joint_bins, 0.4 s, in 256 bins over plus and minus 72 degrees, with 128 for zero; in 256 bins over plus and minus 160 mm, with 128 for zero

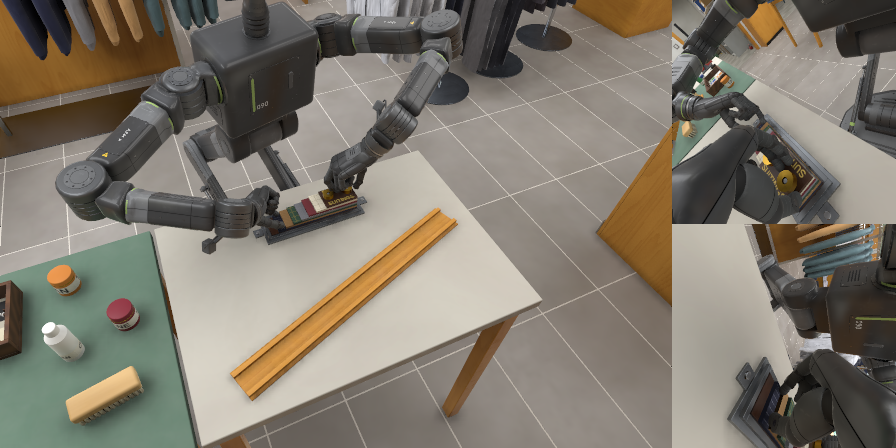R joints 88 66 -84 111 135 -81 -140, 366 -186 33, 17 60 -78, -96 27 0, 13, tips 14 27 124, 15 67 125, 6 43 73, -10 41 65, -21 40 59. L joints 116 25 -107 96 138 -61 -67, 415 -5 72, -1 1 -100, 54 84 0, 32, tips 16 -23 124, 24 -70 126, 8 -70 125, -10 -41 64, -22 -40 58. Torso joints 176. Base. Camera 1026 -527 872, -50 40 -76, 63 78 0

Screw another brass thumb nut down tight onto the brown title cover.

128 128 128 128 128 128 128 33 128 128 128 128 128 128 128 128 128 128 128 128 128 128 128 167 122 86 158 108 192 217 85 128 128 128 128 128 128 128 128 128 128 129 129 129 128 129 128 128 128 128
